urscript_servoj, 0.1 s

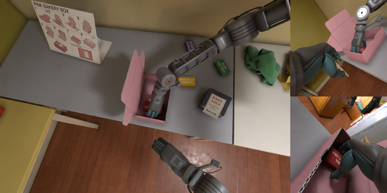R joints 44 -2 -55 48 59 -47 -65, 588 100 805, 26 -1 -96, 3 100 0, 84, tips 15 -3 124, 21 97 126, 4 96 125, -12 97 121. L joints 2 69 -29 113 50 -17 9, 508 289 932, 32 -17 -93, -80 47 -37, 49, tips 15 -15 124, 21 -79 125, 4 -79 125, -13 -79 122. Torso joints 673. Base. Camera 541 273 1545, 14 -29 -95, -98 -18 -9
servoj([0.7631, -0.0401, -0.9656, 0.8320, 1.0312, -0.8160, -1.1382]) # right
rq_move(32) # right
set_thumb([0.015, -0.003, 0.124]) # right
set_index([0.021, 0.097, 0.126]) # right
set_middle([0.004, 0.096, 0.125]) # right
set_ring([-0.012, 0.097, 0.121]) # right
servoj([0.0320, 1.2046, -0.5020, 1.9752, 0.8778, -0.3051, 0.1630]) # left
rq_move(126) # left
set_thumb([0.015, -0.015, 0.124]) # left
set_index([0.021, -0.079, 0.125]) # left
set_middle([0.004, -0.079, 0.125]) # left
set_ring([-0.013, -0.079, 0.122]) # left
set_torso([0.673])
set_base([0.000, 0.000, 0.0000])

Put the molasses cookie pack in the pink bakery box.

servoj([0.7638, -0.0353, -0.9663, 0.8449, 1.0273, -0.8223, -1.1283]) # right
set_thumb([0.015, -0.003, 0.125]) # right
set_index([0.021, 0.097, 0.125]) # right
set_middle([0.004, 0.097, 0.125]) # right
set_thumb([0.015, -0.016, 0.124]) # left
set_base([0.000, 0.000, -0.0002])
